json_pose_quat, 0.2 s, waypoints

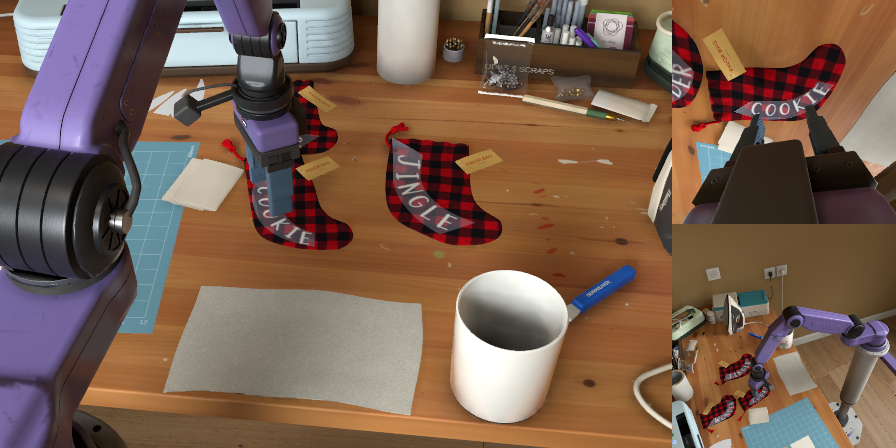R 551 -61 42, 0 0 -100, -86 -51 0, 60. Camera -253 -243 731, 73 9 -68, 11 -99 -1
{"arm": {"position": [0.551, -0.061, 0.042], "rotation": [0.001, 0.868, -0.497, 0.001], "gripper": 0.060}}

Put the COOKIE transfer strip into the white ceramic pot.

{"arm": {"position": [0.551, -0.062, 0.041]}}
